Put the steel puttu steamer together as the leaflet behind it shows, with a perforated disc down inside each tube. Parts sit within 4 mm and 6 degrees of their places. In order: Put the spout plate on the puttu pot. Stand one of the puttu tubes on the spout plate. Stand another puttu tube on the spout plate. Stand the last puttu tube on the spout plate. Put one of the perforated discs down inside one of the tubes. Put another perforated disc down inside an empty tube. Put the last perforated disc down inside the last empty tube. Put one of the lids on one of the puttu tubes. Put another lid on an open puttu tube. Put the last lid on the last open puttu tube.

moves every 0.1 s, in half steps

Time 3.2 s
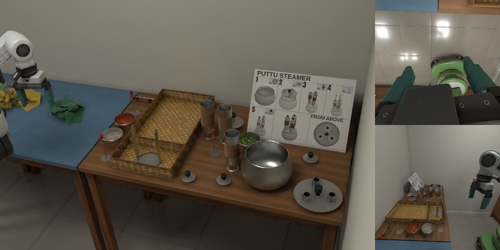C536 R347713590500600500599500486094e282689552

hold
B501498500
B505492500
B511485500
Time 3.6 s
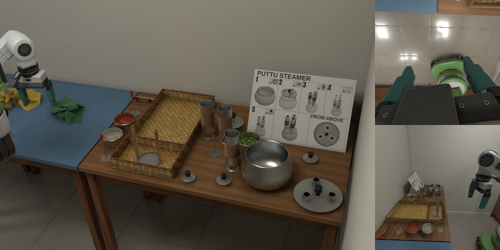C536 R350713591500600500599500486094e284689553

B516478501
B520471501
B524464500
B528458500
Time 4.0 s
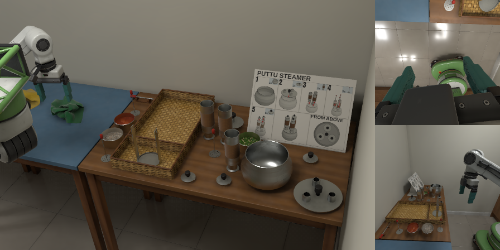C536 R365713599500600500599500486094e297689560

B532454501
B534450501
B536447501
B538445501
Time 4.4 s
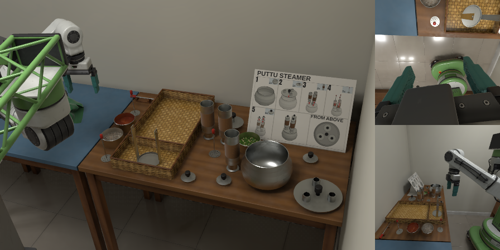C536 R389713611500600500599500487094e321689572

R500500500 B539444501
B539443501
B537444501
B536447501
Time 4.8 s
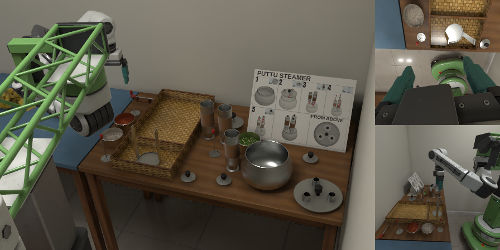C536 R415713624500600500599500487094e347689585

B534451501
B531455501
B528459500
B524464500
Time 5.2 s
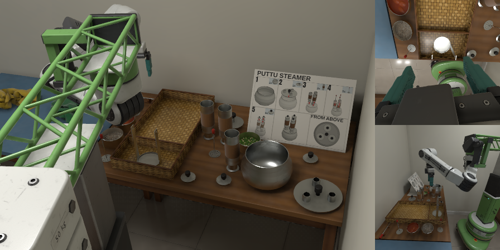C536 R433713634500600500599500487094e369689596

B520471500
B515478500
B510486500
B505493501
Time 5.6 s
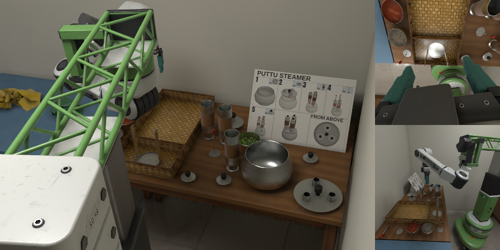C536 R445713640500600500599500487094e380689602

hold
hold
hold
R521506489500500500460e506496507
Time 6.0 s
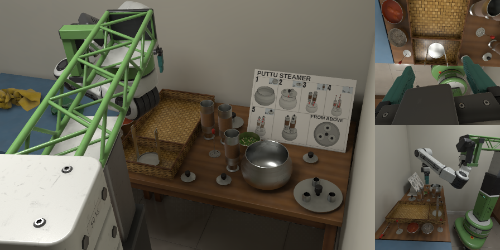C536 R445713640500600500599500487094e380689602

R546514475500500500460e515494516
R571522460500500500460e528496528
R586528453500498500500e538496536
R594530448500498500460e548496542
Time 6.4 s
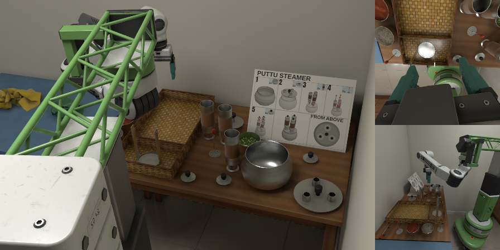C536 R460718631499600500599501488075e385688607

R597530447e551488545
R597530447e558462545
R597530447e560434546
R594530448e569444545
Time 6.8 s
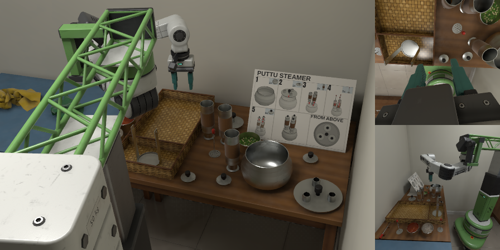C536 R481725620499600500599501488048e398680617

R594532448499498497500e586480545
R596528449e596502545
R597532447500498500500e608510543
R597530447
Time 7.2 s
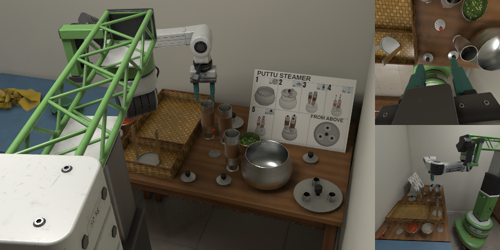C536 R501732609499600500599501490049e418678626

R595532446
R594530448499498497500
R594530448
R596530449e619514502
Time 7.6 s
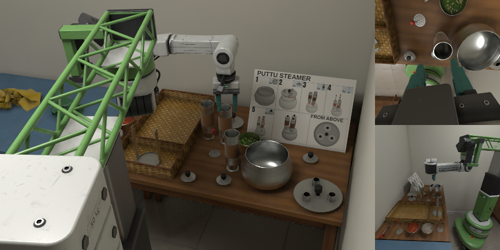C536 R521738598500600500600500491049e442683631

R597530447e617512495
R595530446500498500500e613512489
R595532446
R594532448
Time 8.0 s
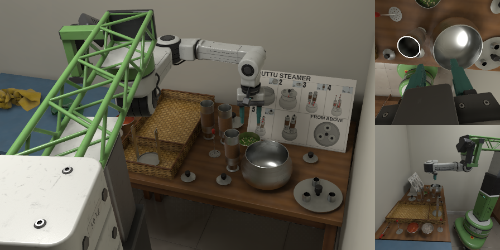C536 R542745587499600500600501492049e467685628

R594530448501498498500
R594530448
R594530448
R587526451
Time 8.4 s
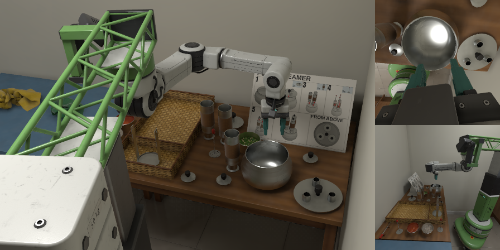C536 R561752576499600500600501493049e489691620

R576524458
R556518472
R535512481
R516506491
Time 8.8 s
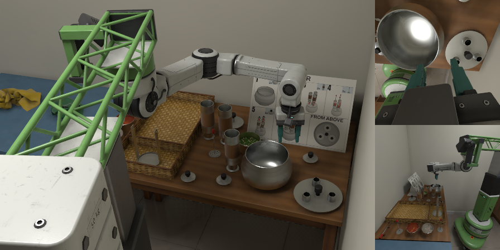C536 R572756570499600500600501493049e501693612

hold
hold
hold
R513510488
R531524475
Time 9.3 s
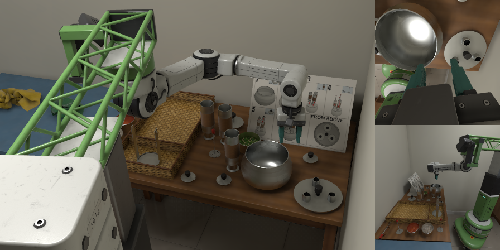C536 R573756569500600500600500493049e502694611

R546540462
R556548455
R562556449e558522436
R564558449e556520431
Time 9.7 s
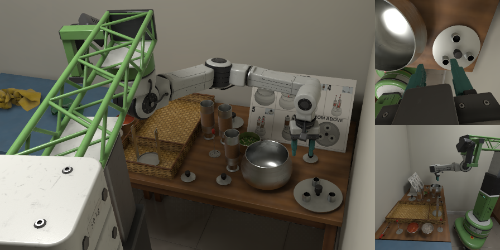C536 R583765562499600500600501493049e513699600

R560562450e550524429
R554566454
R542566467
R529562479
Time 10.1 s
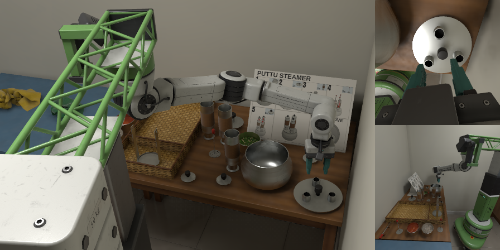C536 R595778552499600500600501493049e523705585

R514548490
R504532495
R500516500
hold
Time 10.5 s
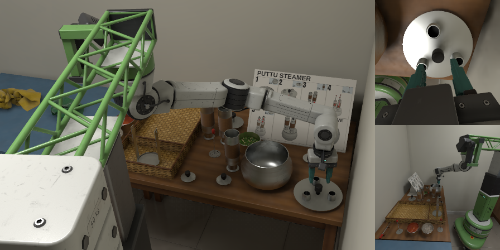C536 R597788550500600500600500493049e524709581

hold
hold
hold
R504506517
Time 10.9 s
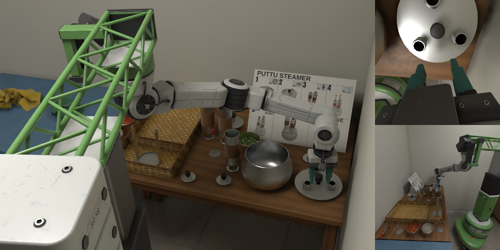C536 R597788550500600500600500493049e524709581

R508514535
R511522545
R511530545
R508538531
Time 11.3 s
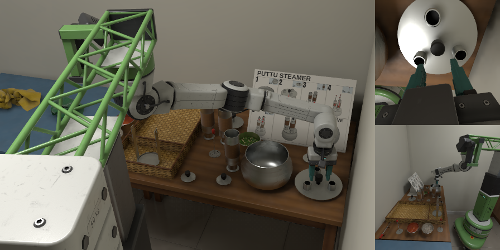C536 R600792558500600500600500493049e523711580

R503540514500498500460
R501536503500498500460
R500526500501500498460
R500516500
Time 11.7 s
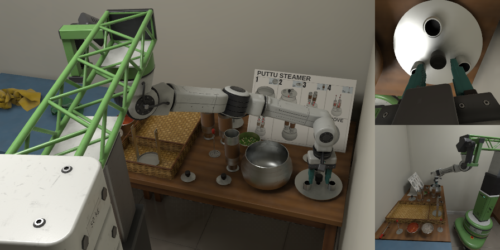C536 R600798560499600500600501493048e524714577

hold
R503516499501500496460
hold
hold
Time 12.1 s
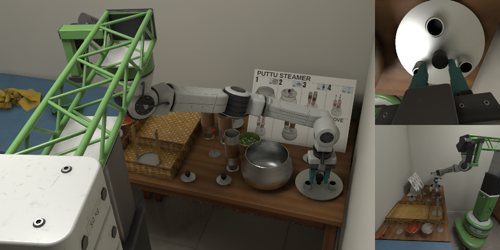C536 R600798560498600500600502493041e524714576

hold
hold
hold
hold
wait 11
